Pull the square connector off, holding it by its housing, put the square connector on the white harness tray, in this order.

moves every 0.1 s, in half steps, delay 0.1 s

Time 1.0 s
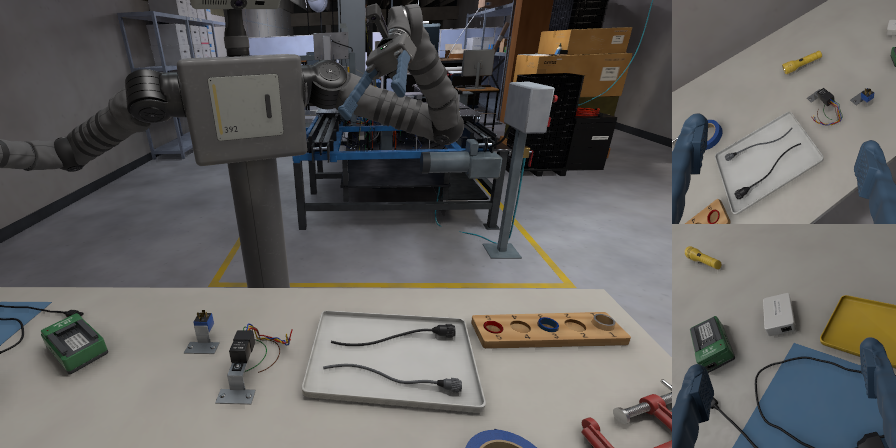C525 R301577412547555431415508449124e297566532 L514526443462554425430537561124e577556529

hold
L494508493502498501500
L485522484506496502500
L467544468514492503500
L450564451519488505500
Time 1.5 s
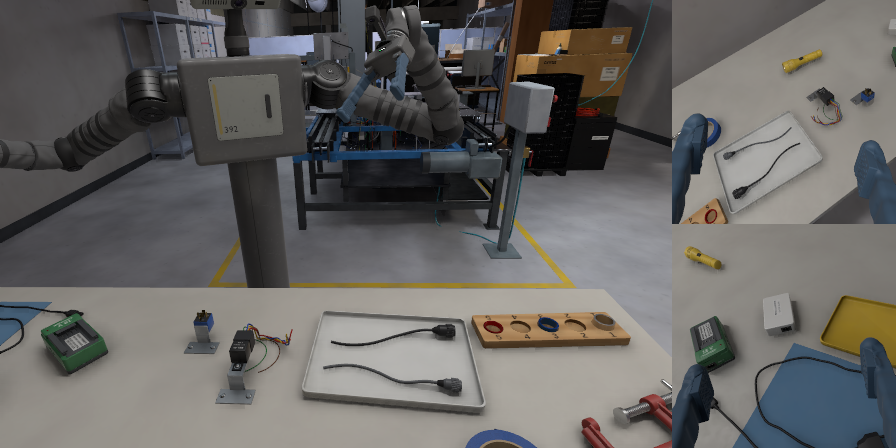C525 R301577412547555431415508449124e297566532 L513528442463555425429536561124e577556528

L437580440523484507500
L429590433525480507500e459516410
L426596430527478508500e450520405
L422596428528478506500e445516402
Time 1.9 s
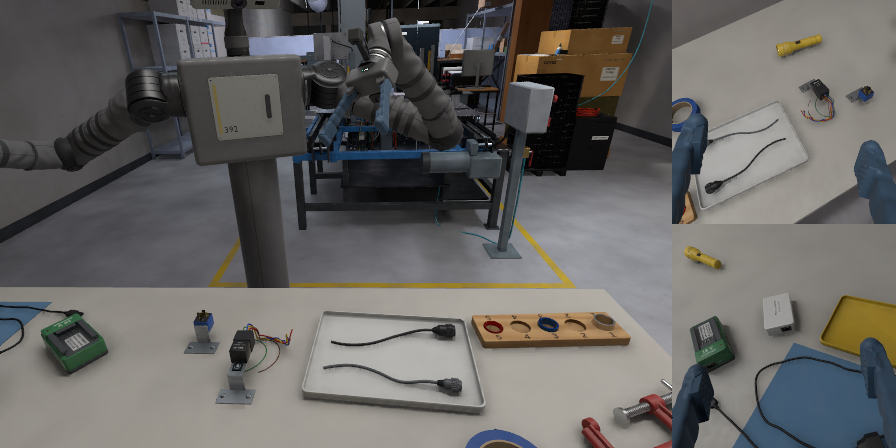C525 R301577412547555431415508449124e297566532 L503541432467563430423525558124e573557517

L420598427528478506500e452498412
L420598429526476505494e459478416
L420598427526476504500e462462419
L420598429525474503482e456456417
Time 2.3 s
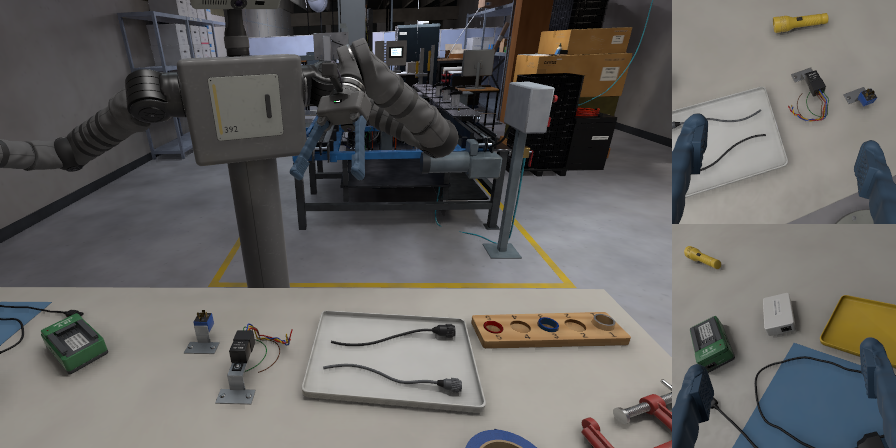C525 R301577412547555431415508449124e297566532 L490557419473573437415513551124e565557501

L422598430525474503500e449452415
L421598432525472503488e441452414
L422598430525472503500e430452414
L422598430523472500488e420452412
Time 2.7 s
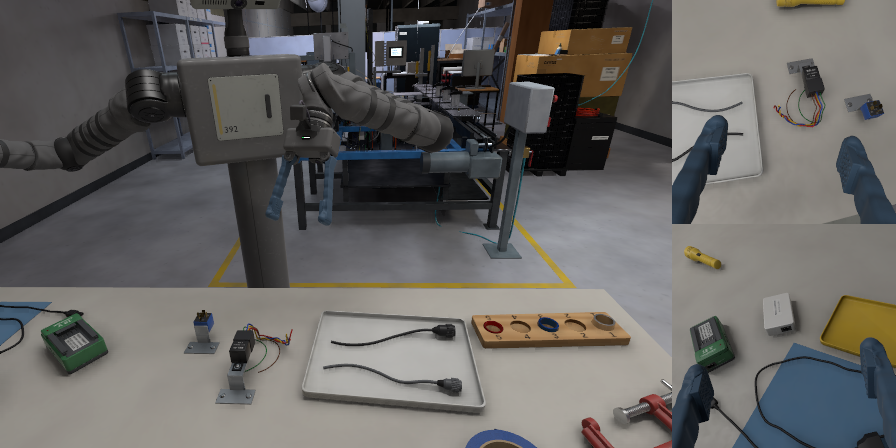C525 R301577412547555431415508449124e297566532 L477573408481581445408505539094e558550487

L419598431523470500500e410452415
L418596433522470500488e396462418
L422596434522470500500e389468424
L430596437520470499500e385484436
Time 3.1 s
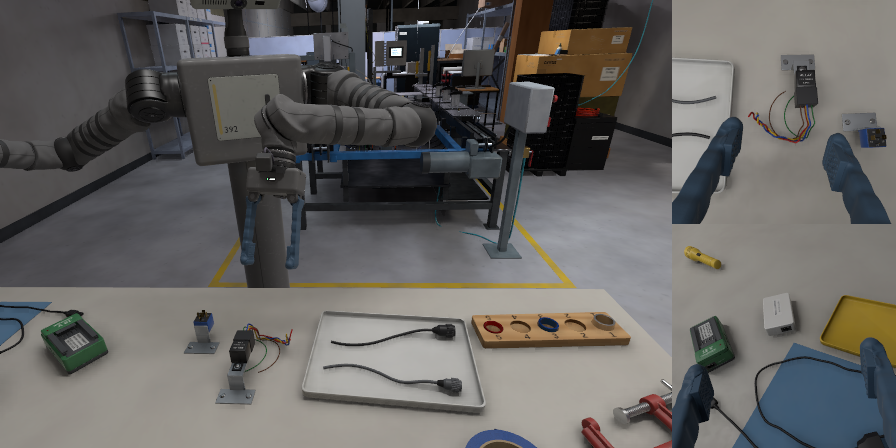C525 R301577412547555431415508449124e297566532 L464589396490588454403501524070e543542473

L443586447517472500500
L458574459513476500500
L474550473508482501500
L486528486504490500500
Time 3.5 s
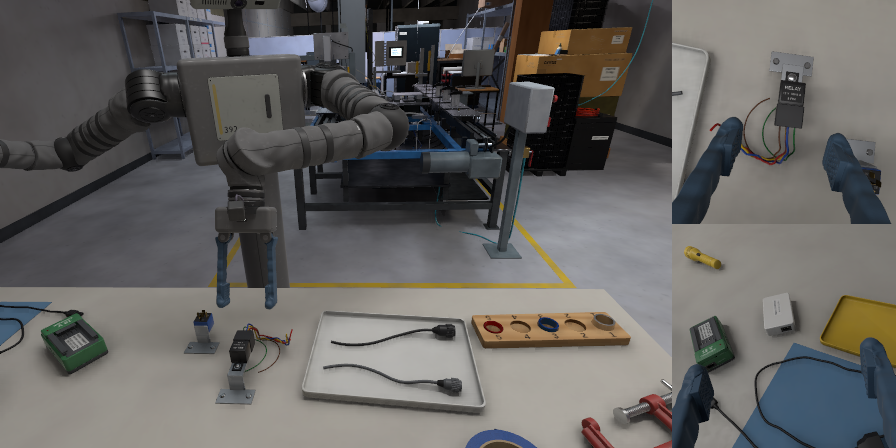C525 R301577412547555431415508449124e297566532 L456603387497592462400500509070e526541463

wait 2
L500500500
hold
L501504498500500500492
L499516491
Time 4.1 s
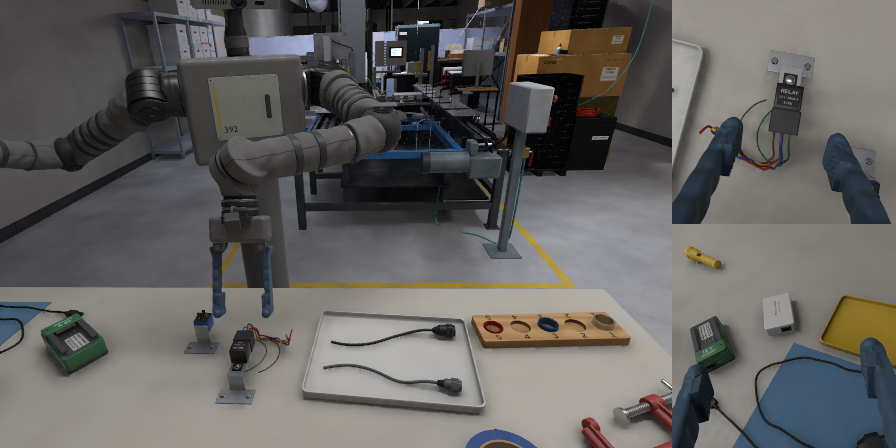C525 R301577412547555431415508449124e297566532 L455605386498593463400500505070e522542462

L497530486500502500481
L497546480e484516498
L496552477500502500477e482512497
L498552478e480512497
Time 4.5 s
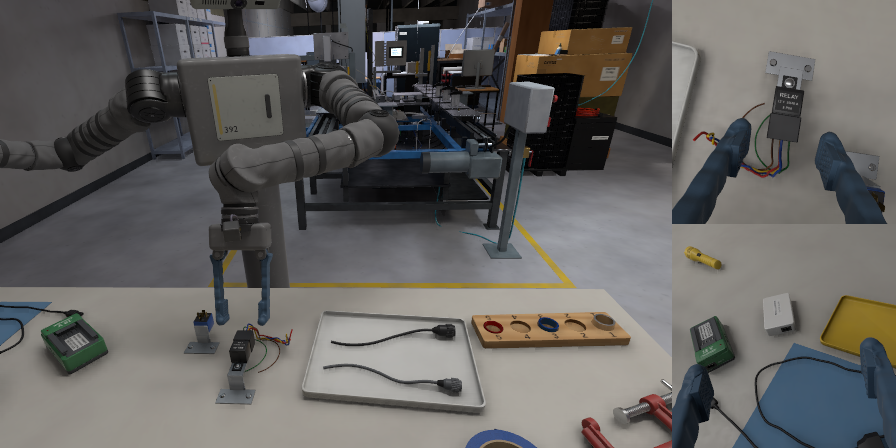C525 R301577412547555431415508449124e297566532 L454609384498593463400500506051e520544462

L496544482
L500528487
L500514494
hold
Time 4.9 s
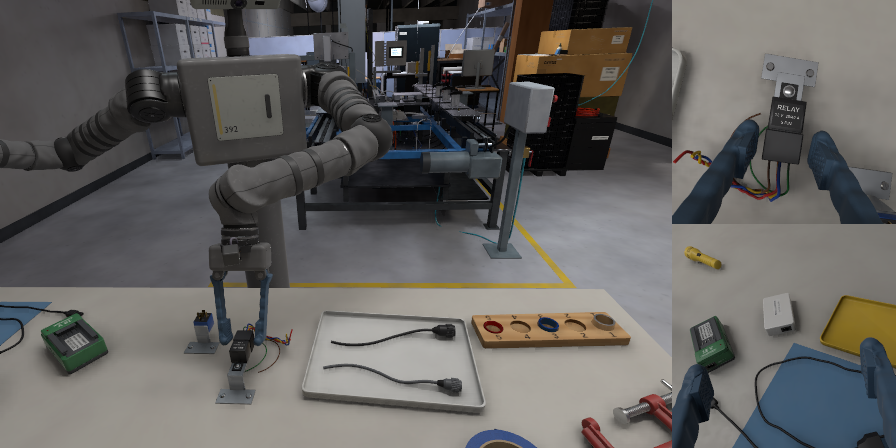C525 R301577412547555431415508449124e297566532 L454617381498593463400500507044e517546461

L498500499497500501460
L500500500497500501460
L500500500500500500460
L500500500500500500460
